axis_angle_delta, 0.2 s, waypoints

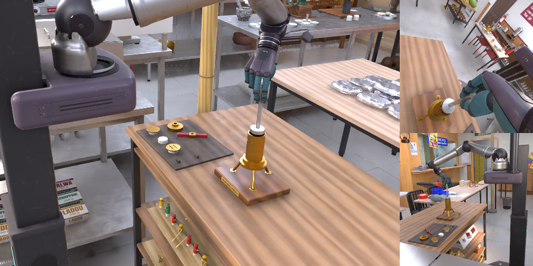R 555 -15 303, 0 0 -100, -79 -61 0, 2, tips 15 37 124, 23 53 125, 6 57 125, -10 43 56, -22 42 51. Base. Camera -172 -894 750, 46 77 -45, 87 -49 5

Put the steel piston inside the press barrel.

position: 0.0 0.1 -0.9; gripper: 0.0; thumb: 0.1 1.1 -0.4; index: -0.1 -0.5 -0.2; middle: 0.0 -0.6 -0.3; ring: 0.0 0.0 0.0; little: 0.1 -0.1 0.1
base: 0.0 0.0 0.0
